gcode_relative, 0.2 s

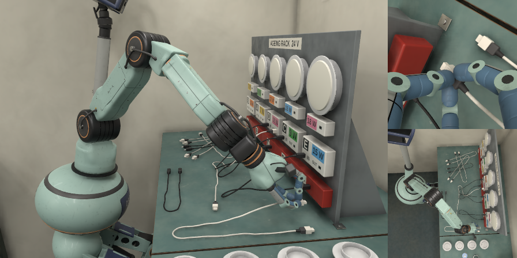R 530 -420 866, 67 -4 -74, -74 3 -68, 5, tips 0 -6 141, 12 3 144, -12 4 143. Base. Camera 247 -1053 1252, 6 96 -29, 100 -7 -4

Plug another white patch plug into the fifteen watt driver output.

G91 G1 X2.0 Y7.4 Z26.9 A0.0 B-1.1 C0.0 S0.0
M100 (index) -0.9 0.7 -0.8
